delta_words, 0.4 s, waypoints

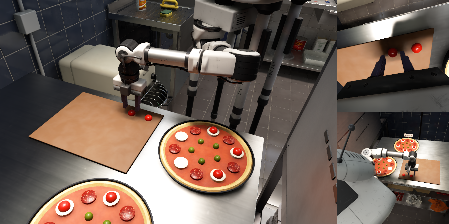R -116 567 729, 0 100 -1, 94 0 -35, 41. Base. Camera 614, 3 63 78, 100 -4 0

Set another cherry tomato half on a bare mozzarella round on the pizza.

R down 21 close 3 B500500500
